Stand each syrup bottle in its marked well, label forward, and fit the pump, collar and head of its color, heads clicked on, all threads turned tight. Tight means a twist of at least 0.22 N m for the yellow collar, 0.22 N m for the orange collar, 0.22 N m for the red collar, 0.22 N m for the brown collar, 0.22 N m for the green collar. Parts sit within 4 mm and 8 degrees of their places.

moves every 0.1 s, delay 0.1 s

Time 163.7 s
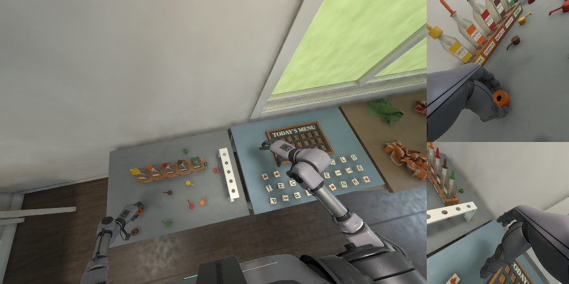C568 R577676299500600500441500581096t515488623i526605624m505606625r484606622l460602603e626628206 L389754232500600499468499405034t515481624i522432626m505432625r489460566l473462559e415641178

L500499500t502478495i499507498m500507497r500500497
L500495500t502478495i499510498m500509497l500500498
L499489500500498500500i499511497m500510497r500500497l500500498
L500482502500492500500r500500497l500500498
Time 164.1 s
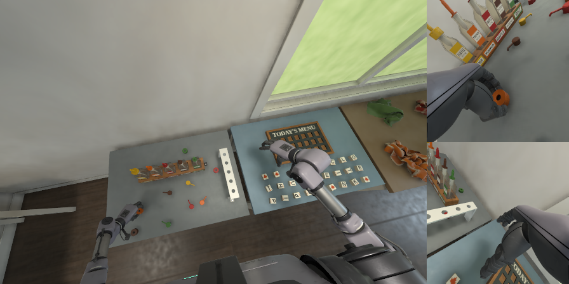C568 R577676299500600500441500581096t515488623i526605624m505606625r484606622l460602603e626628206 L389752232500600499468499405031t515477624i522431625m505431625r489460563l473462557e414640175

L502476505500485500500l500500498
L505475509500480500500r500500497l500500498
L506477512501479500500
L507480515501479500500r500499497l500499498
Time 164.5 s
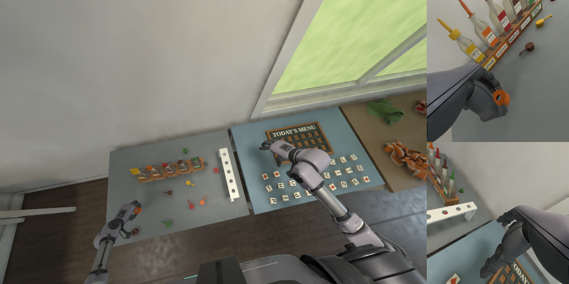C569 R572674299500600500441500581096t515488623i526605624m505606625r484606622l460602603e622627207 L385741235500600499493499400031t515477624i522432625m505432625r489460559l473462554e413636163

L506481516501479500500
L507481517500479500500
L508480519500477500500r500499499l500499498
L509478521500473501500
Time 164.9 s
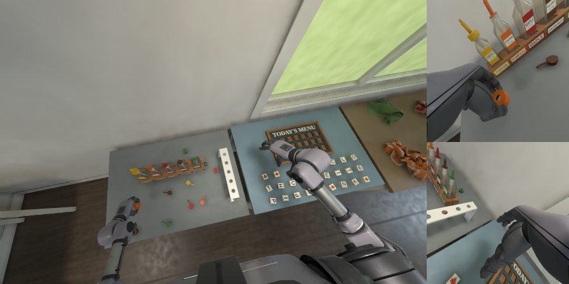C568 R577676299500600500441500581096t515488623i526605624m505606625r484606622l460602603e626628206 L393734243501600499522499402031t515477624i522432625m505432625r488459557l472461552e427640159

L510476524500469501500
L512473528500465501500r500499499l500499499
L512470532501462501500
L512468533501461501500
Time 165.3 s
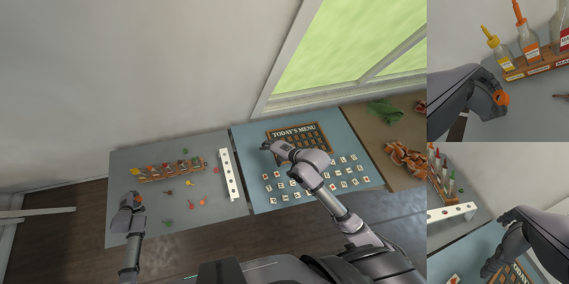C569 R577676299500600500441500581096t515488623i526605624m505606625r484606622l460602603e626628206 L398723253500600500564499423031t515477624i522432625m505432625r488457556l472460550e439646163

L512468534500460500500
L513468534500460500500
L513468534500460500500
L514469533499460500500
